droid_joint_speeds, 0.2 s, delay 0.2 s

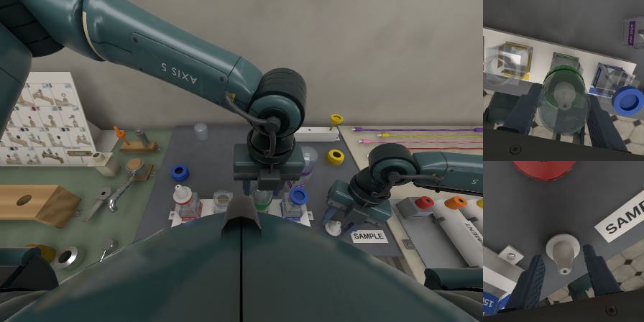R joints 90 73 -115 136 -94 72 -89, 247 -244 30, -21 12 -97, -49 -87 0, 45. L joints 112 6 -102 116 -74 73 -75, 282 -43 154, 1 0 -100, -1 -100 0, 50. Torso joints 358. Base. Head 0 52. Camera 104 0 479, 62 0 -79, 0 -100 0

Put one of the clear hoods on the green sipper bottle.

[0.00, 0.00, 0.00, -0.01, 0.01, 0.00, -0.01, 0.59, -0.04, -0.01, -0.05, 0.00, -0.05, -0.03, 0.01, 0.57, 0.000, 0.000, 0.000, 0.00, 0.00, 0.00]
